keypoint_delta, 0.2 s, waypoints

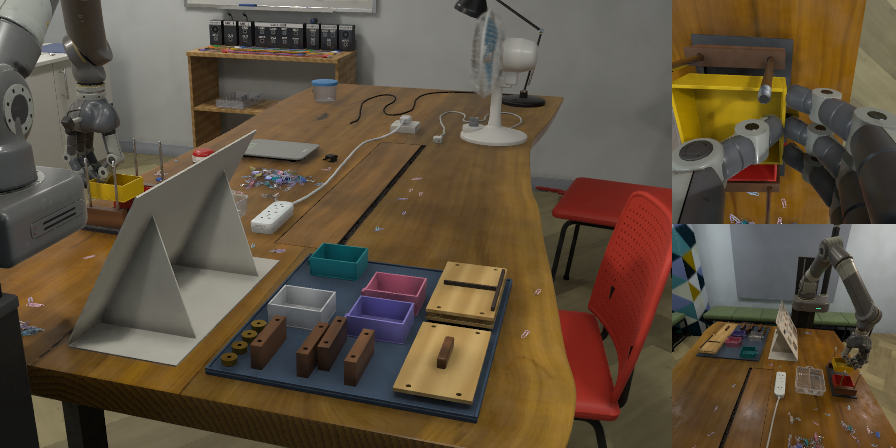R -529 500 1642, -4 100 0, -94 -4 34, 0, tips 0 -12 175, 30 9 177, 0 9 178, -30 9 177. Base. Camera 609, 0 35 94, 100 0 0

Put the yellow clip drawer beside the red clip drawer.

R500522498500500501500500501t500516492i500493497m500492497r500492497 B500500500
